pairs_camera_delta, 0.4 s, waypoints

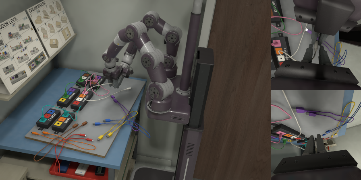R -123 -27 1880, -39 91 -13, 85 31 -42, 12. L -137 -32 1847, 6 74 67, 86 30 -41, 24. Base. Camera 1074, 6 -86 -51

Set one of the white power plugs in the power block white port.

R: position x=+0 y=+0 z=+0 rotation rx=+0.2 ry=+0.1 rz=+0.1 grip=-10 | L: position x=+0 y=+0 z=+0 rotation rx=+0.1 ry=+0.0 rz=+0.1 grip=-24 | base forward=+0 left=+0 turn_left=+0.0
